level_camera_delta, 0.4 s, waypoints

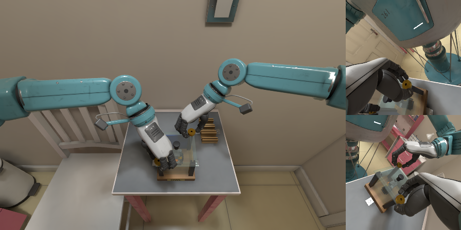R 62 423 308, 1 100 0, -96 1 -27, 28, tips 14 24 124, 24 67 126, 7 67 125. L -40 423 203, -1 100 1, -75 -1 67, 27, tips 17 -25 124, 24 -66 125, 7 -67 125. Base. Head 0 48. Camera 556, 0 74 67, 100 0 0

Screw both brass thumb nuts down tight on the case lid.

R500500499499393500501t500500500i500502500m500500500 L500500500499411499501t500499501i500498500m500499501 B500499500 E501500
